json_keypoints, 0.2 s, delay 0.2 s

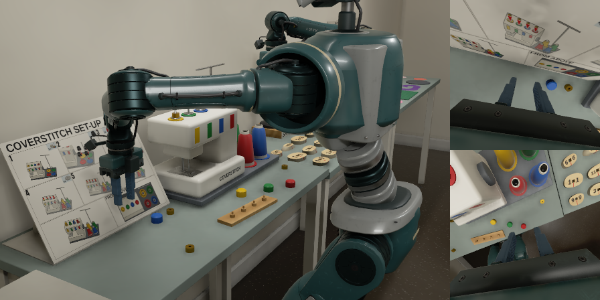R 361 -322 299, 1 0 -100, -18 -98 0, 38. L 496 247 97, -1 0 -100, 0 -100 0, 36. Base. Camera -363 1148 599, 50 -81 -30, -85 -53 0
{"right": {"points": [360.1, -321.3, 418.9, 366.2, -293.2, 298.8, 356.0, -350.0, 298.9]}, "left": {"points": [497.2, 246.8, 216.6, 495.9, 218.7, 96.7, 496.0, 274.5, 96.6]}, "base": [0.0, 0.0, 0.000]}

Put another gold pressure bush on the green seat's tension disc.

{"right": {"points": [360.2, -321.2, 418.9, 366.2, -293.2, 298.8, 356.0, -350.0, 298.9]}, "left": {"points": [497.8, 248.2, 192.4, 496.8, 220.2, 72.5, 496.8, 276.0, 72.4]}}
